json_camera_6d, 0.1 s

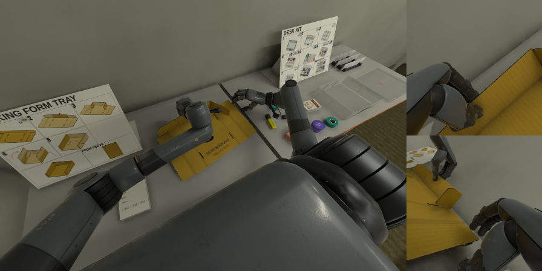R 187 -162 777, -62 25 75, -74 -52 -43, 52, tips 17 13 123, 27 81 125, 6 81 124, -16 81 121. L -73 -100 688, -13 34 93, 45 86 -25, 0, tips 19 -41 122, 24 -54 125, 6 -53 124, -13 -52 120. Base. Head -28 58. Camera 617, 0 -53 -85
{"right": {"position": [0.187, -0.162, 0.777], "rotation": [-0.277, 0.816, -0.507, -0.737, -0.519, -0.433], "gripper": 0.052, "thumb": [0.017, 0.013, 0.123], "index": [0.027, 0.081, 0.125], "middle": [0.006, 0.081, 0.124], "ring": [-0.016, 0.081, 0.121]}, "left": {"position": [-0.073, -0.100, 0.688], "rotation": [0.882, -0.388, 0.265, 0.452, 0.857, -0.249], "gripper": 0.000, "thumb": [0.019, -0.041, 0.122], "index": [0.024, -0.054, 0.125], "middle": [0.006, -0.053, 0.124], "ring": [-0.013, -0.052, 0.120]}, "base": [0.000, 0.000, 0.000], "head": [-0.489, 1.011]}

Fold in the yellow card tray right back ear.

{"right": {"position": [0.170, -0.156, 0.779], "rotation": [-0.261, 0.821, -0.508, -0.741, -0.508, -0.440], "gripper": 0.052, "thumb": [0.017, 0.013, 0.123], "index": [0.026, 0.081, 0.125], "middle": [0.006, 0.081, 0.124], "ring": [-0.016, 0.081, 0.121]}, "left": {"position": [-0.073, -0.101, 0.689], "rotation": [0.882, -0.389, 0.266, 0.452, 0.857, -0.247], "gripper": 0.000, "thumb": [0.023, -0.071, 0.106], "index": [0.022, -0.030, 0.112], "middle": [0.006, -0.045, 0.119], "ring": [-0.013, -0.047, 0.118]}, "base": [0.000, 0.000, 0.000], "head": [-0.489, 1.010]}
